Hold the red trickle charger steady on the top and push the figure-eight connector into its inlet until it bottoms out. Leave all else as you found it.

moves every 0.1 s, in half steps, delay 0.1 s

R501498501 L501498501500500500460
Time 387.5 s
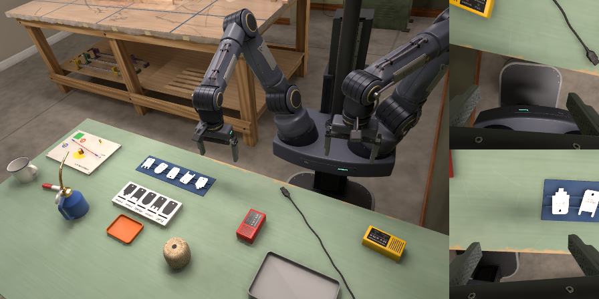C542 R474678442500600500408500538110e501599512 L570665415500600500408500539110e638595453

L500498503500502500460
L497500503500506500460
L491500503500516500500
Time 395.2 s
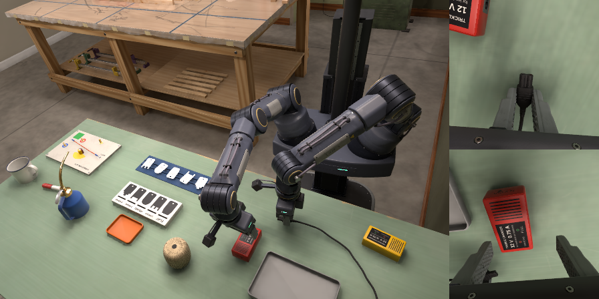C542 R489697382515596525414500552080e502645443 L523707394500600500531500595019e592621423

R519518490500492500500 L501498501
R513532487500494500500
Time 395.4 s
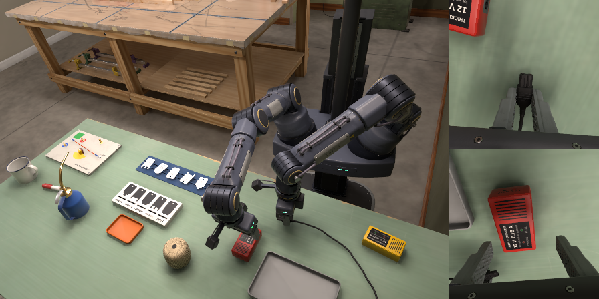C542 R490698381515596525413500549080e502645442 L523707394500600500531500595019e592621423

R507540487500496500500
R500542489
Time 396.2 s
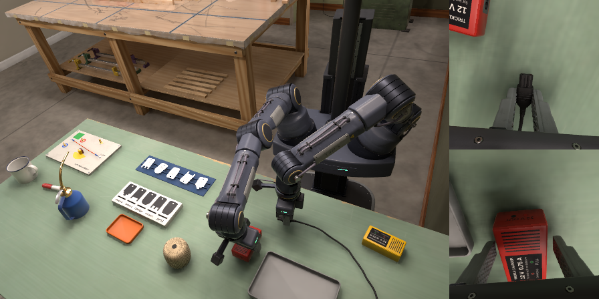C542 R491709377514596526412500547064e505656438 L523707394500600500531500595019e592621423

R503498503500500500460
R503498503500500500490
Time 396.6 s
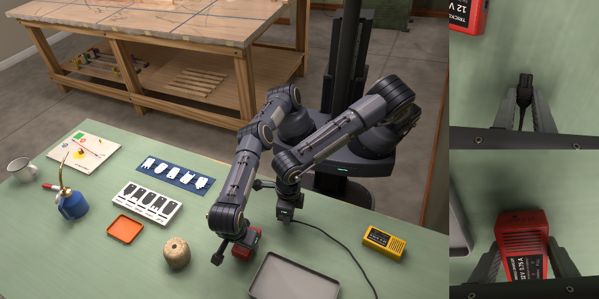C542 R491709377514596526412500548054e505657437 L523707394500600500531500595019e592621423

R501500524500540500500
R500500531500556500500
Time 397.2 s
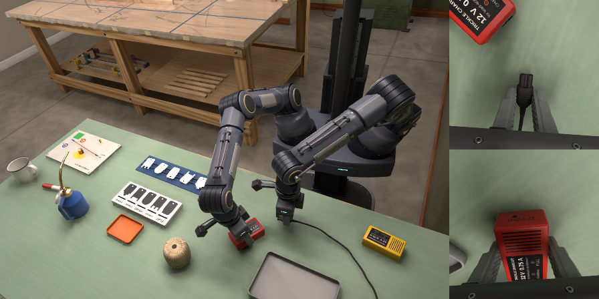C542 R490709387526596510462500593054e492633455 L523707394500600500531500595019e592621423

R502500540500572500500
R502500537500564500500
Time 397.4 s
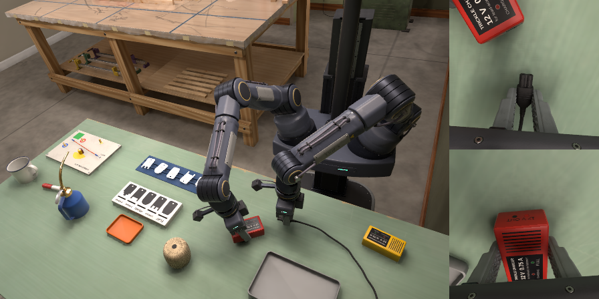C542 R490709390528596505483500598054e491630459 L523707394500600500531500595019e592621423

R504500527500546500500
R503500517500530500500
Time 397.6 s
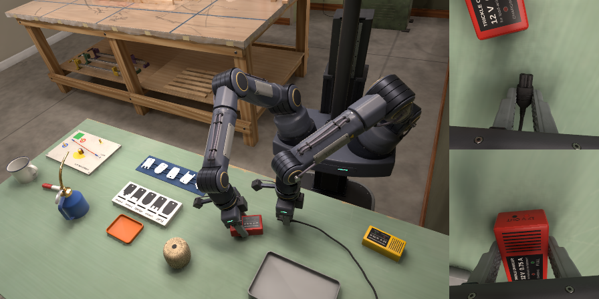C542 R490709394529596498504501600054e490625465 L523707394500600500531500595019e592621423

R501500507501514501500
R501500504
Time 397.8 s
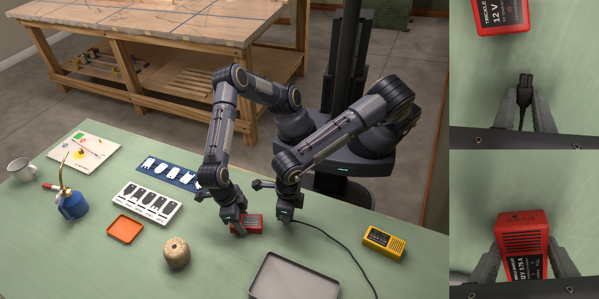C542 R490709395529596496513500599054e490622468 L523707394500600500531500595019e592621423

hold
L501498501
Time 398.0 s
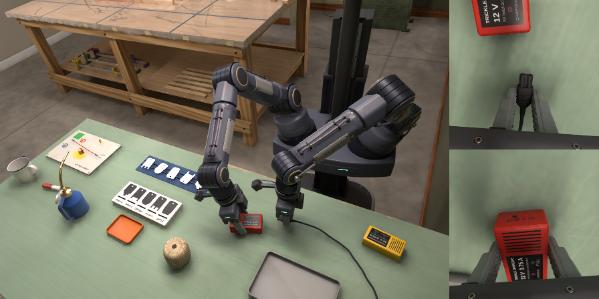C542 R490709395529596496514500599054e490622468 L523707394500600500531500595019e592621423

R501500501500498500526
hold
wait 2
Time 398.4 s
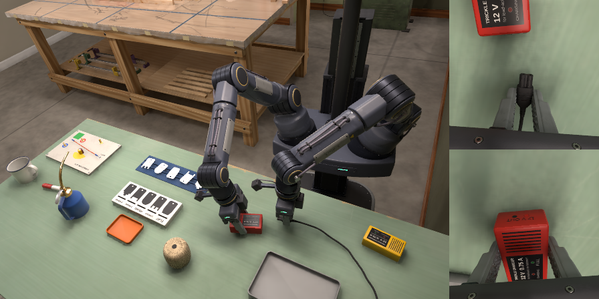C542 R490710395529596496514500599063e490622468 L523707394500600500531500595019e592621423

hold
hold
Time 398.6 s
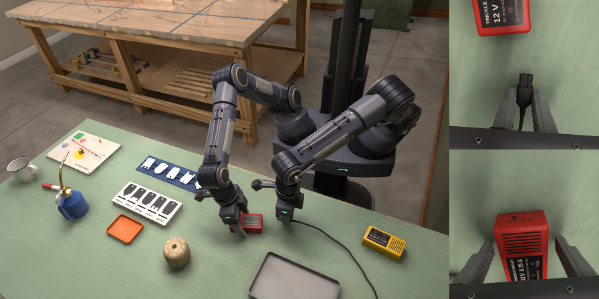C542 R490710395529596496514500599080e490622468 L523707394500600500531500595019e592621423

hold
R496496501499500499500 L503500500500498500500
R489496503499500496500 L500500500500494500500
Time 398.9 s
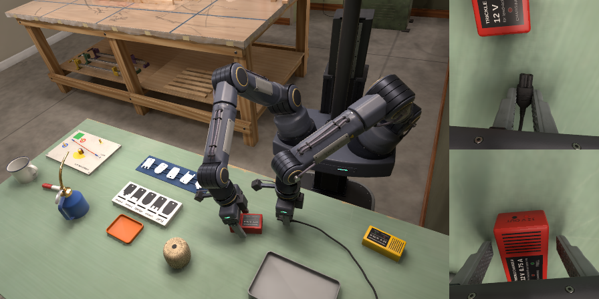C542 R490710395529596496513500599080e490622468 L523707394500600500531500595019e592621423

R480498505499500493500 L492504500500488500500
R477498505499502490500 L482508501500484500500
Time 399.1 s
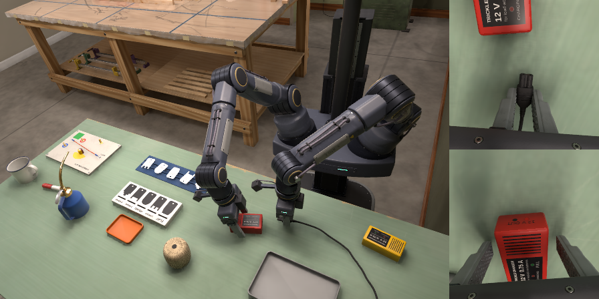C542 R489709396530595495513500599080e489622468 L523707394500600500529500596019e591621423

R480498505499502490500 L472510502500482500500
R484498504499500493500 L467508504500482500500
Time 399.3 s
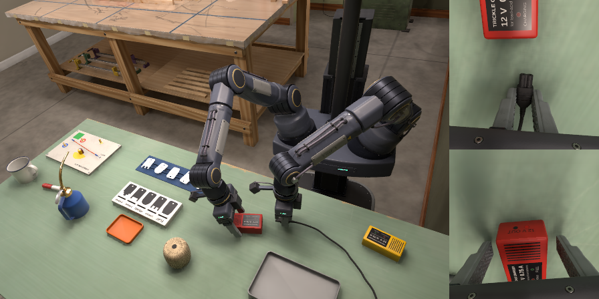C542 R486709396533594495514500599080e487624469 L521708394500600500523500597019e589622423

R493498504 L479506504500488500500
hold
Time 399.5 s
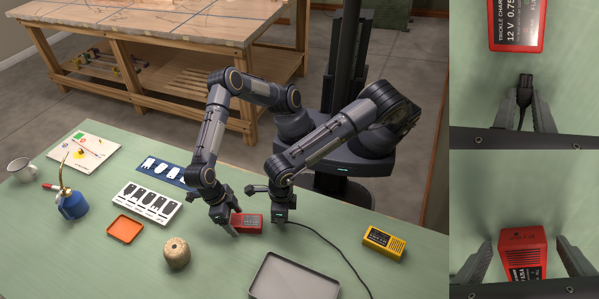C542 R485709396536593495514500599080e486625469 L518709394500600500517500599019e586624424

R503496500500500500500
R503498500500500500460
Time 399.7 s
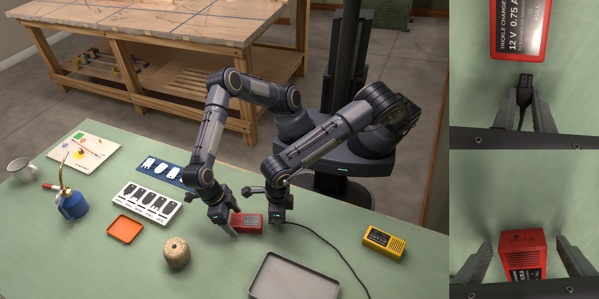C542 R484709396537593494514500599080e485625469 L516710395500600500515500599019e585625424

R501498501500500500460
R501498501500500500460
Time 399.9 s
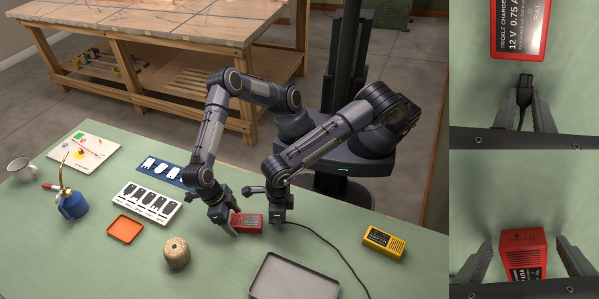C542 R484709396537593494514500599080e485625469 L516710395500600500515500599019e585625424

R501498501
hold
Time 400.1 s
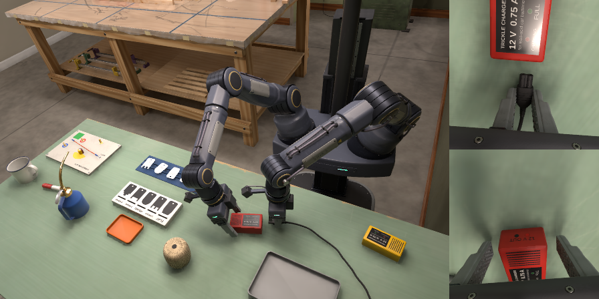C542 R484709396537593494514500599073e485625469 L516710395500600500515500599019e585625424

R503498503500500500460
R503498503500500500460
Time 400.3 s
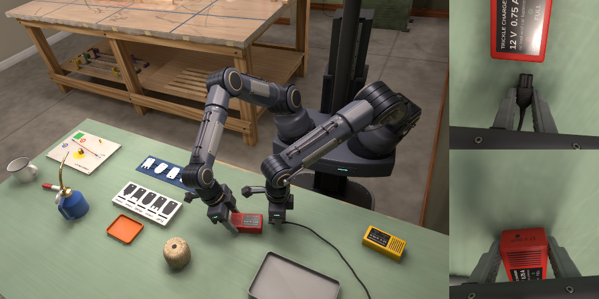C542 R484709396537593494514500599055e485625469 L516710395500600500515500599019e585625424

R501498501500500500490
R501498501500500500490 L500498500
R501500501501500501490 L493498501
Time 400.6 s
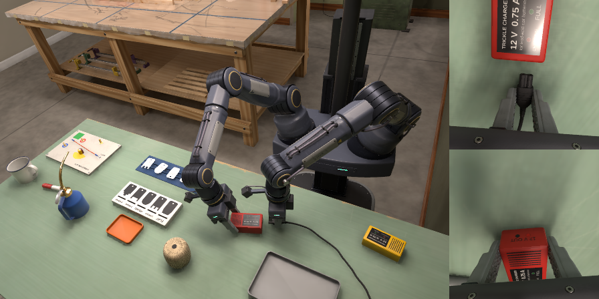C542 R484709396537593494514500599055e485625469 L516710395500600500515500599019e585625424

L486500503500498500500
R501500501500500503500 L489500503
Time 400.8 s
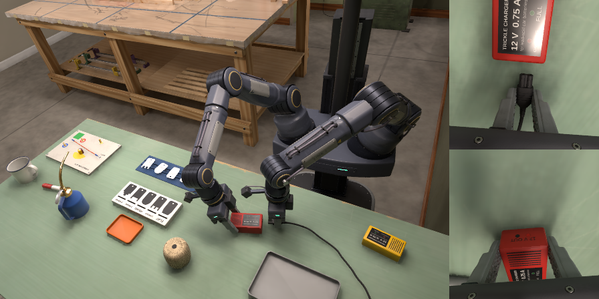C542 R484709396537593495514500599055e485625469 L516709394500600500515500599019e584625424

L497500503
hold
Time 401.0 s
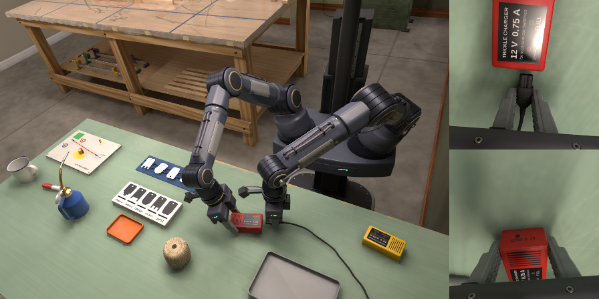C542 R484709396537593494514500599055e485625469 L514710395500600500514500599019e583627424

hold
hold
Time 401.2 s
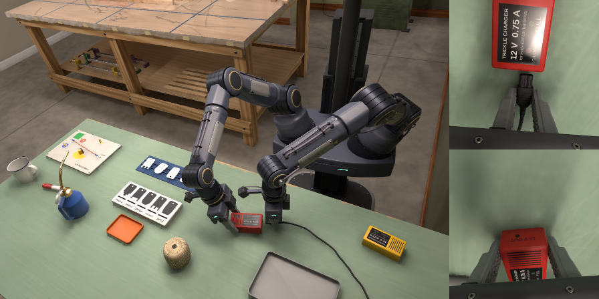C542 R484709396537593494514500599055e485625469 L514710395500600500514500599019e583627424

hold
L499498501
L496498501
L494500503
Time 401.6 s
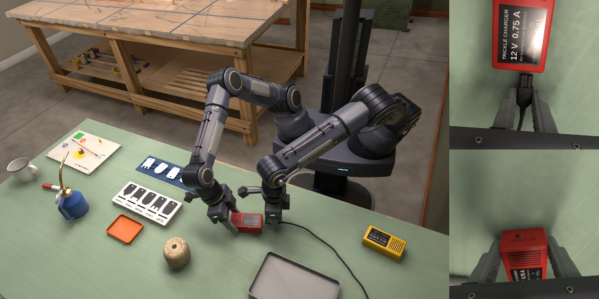C542 R484709396537593494514500599055e485625469 L514710395500600500514500599019e583627424

L496500504
L496498504
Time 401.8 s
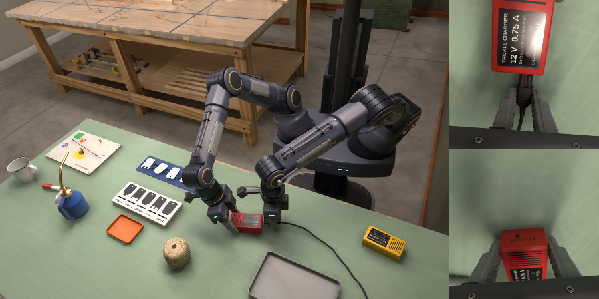C542 R484709396537593494514500599055e485625469 L513710395500600500514500599019e582627424

L496498501
L496498501
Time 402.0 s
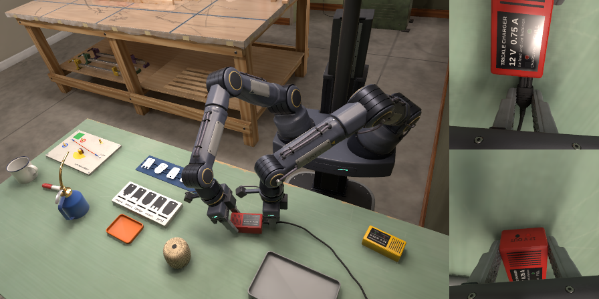C542 R484709396537593494514500599055e485625469 L512710395500600500514500599019e582627424

L494498503
L494498503
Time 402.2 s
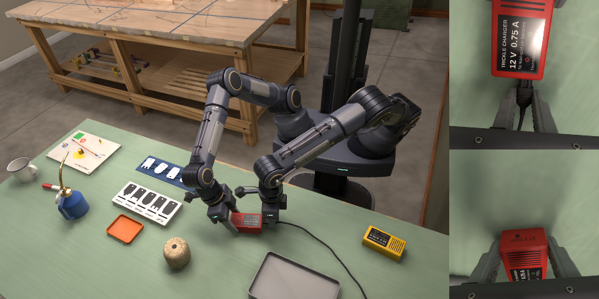C542 R484709396537593494514500599055e485625469 L512710395500600500514500599019e581628424

L494498503
hold
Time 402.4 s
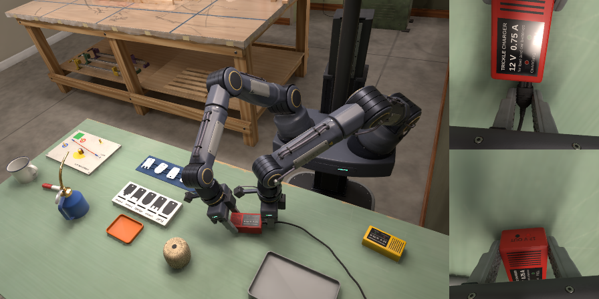C542 R484709397537593494514500599055e485625469 L511710395501600500514500599019e580628425

hold
L499498501
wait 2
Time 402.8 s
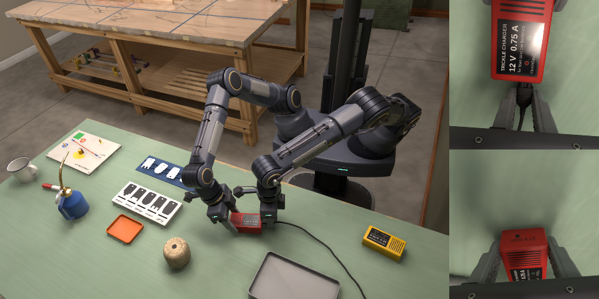C542 R484709397537593494514500599055e485625469 L511710395501600500514500599019e580629425

R507502499 L496498501
R508502500 L491498503
R511502500 L487498504
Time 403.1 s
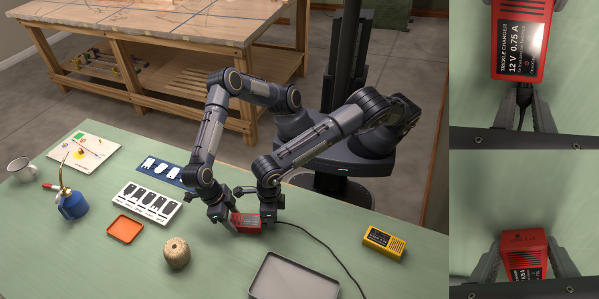C542 R484709397537593494514500599055e485625469 L510710395501600500514500599019e580629425

R513502499 L487498504
R514502500 L484498504
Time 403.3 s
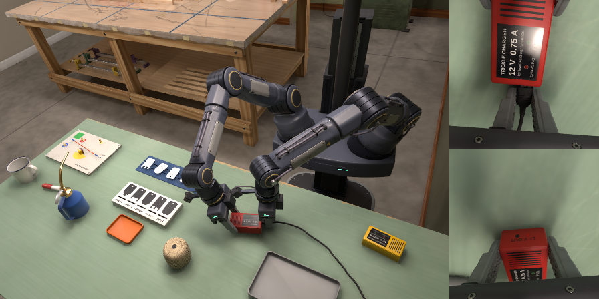C542 R484709397536593494514500599055e485625469 L509710396501600500514500599019e579630425

R516502499 L482498504
L482500504
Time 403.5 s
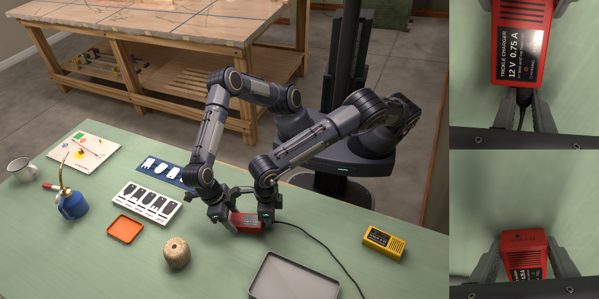C542 R484709397536593494514500599055e485625469 L509710396502600500514500599019e578631425

R520502497 L482500504
hold
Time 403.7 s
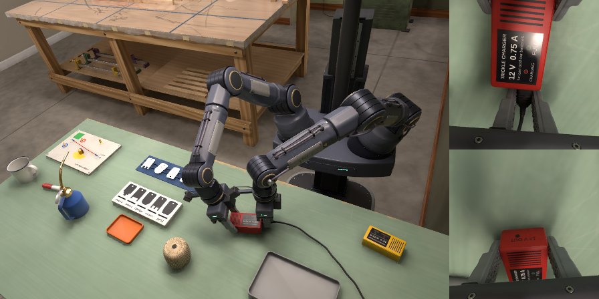C542 R483709397536593494515500599055e486625469 L508710396502600500514500599019e577631425

hold
R516502499 L494498503
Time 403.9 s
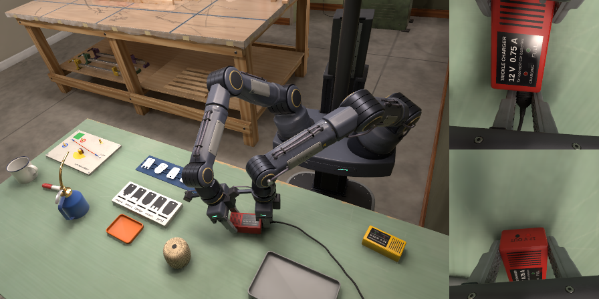C542 R483709397535593494515500599055e486625469 L508710396502600500514500599019e577632425

R513502499 L501498501
R508502500 L508498500
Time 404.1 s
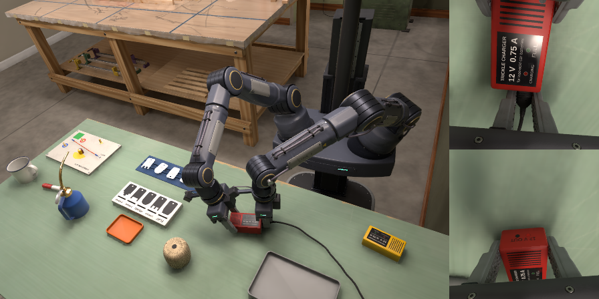C542 R483709397535593494515500599055e486625469 L508710396502600500514500599019e577631425

R504502501 L514498500
hold
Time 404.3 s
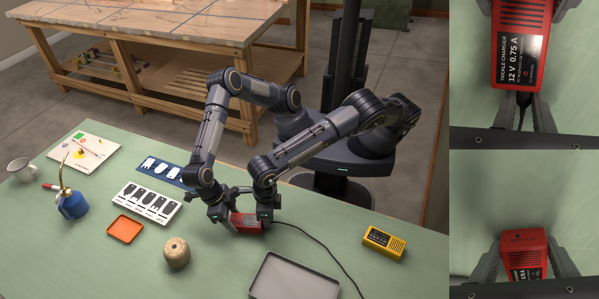C542 R484709396536593494514500599055e485625469 L508710396501600500514500599019e578630425

hold
L508498500
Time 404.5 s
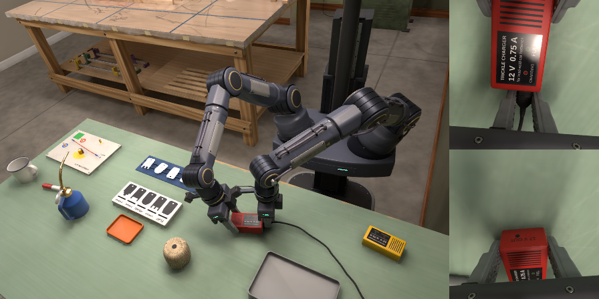C542 R484709396537593495514500599055e485625469 L509710396500600500514500599019e579630425

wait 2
L506498500
R499500501500500503525 L503498500499500499523
hold
